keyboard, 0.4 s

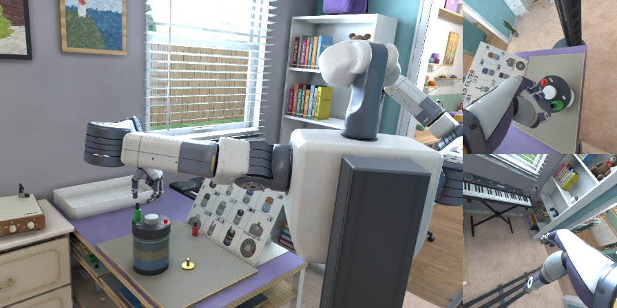R 495 219 1345, 0 100 0, 4 0 100, 96, tips 15 -12 123, 21 106 124, 4 106 125, -13 107 122, -28 104 102. L -255 458 1112, -24 97 2, -97 -24 9, 31, tips 18 -23 125, 23 -68 125, 6 -70 125, -10 -42 58, -22 -40 53. Camera 710, 2 26 97, 100 -7 0

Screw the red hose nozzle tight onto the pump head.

L> d57 f41 w78 i1 q27 l3 z4 thumb -1 -1 0 index 0 -1 1 ring 0 1 4 little 0 0 4
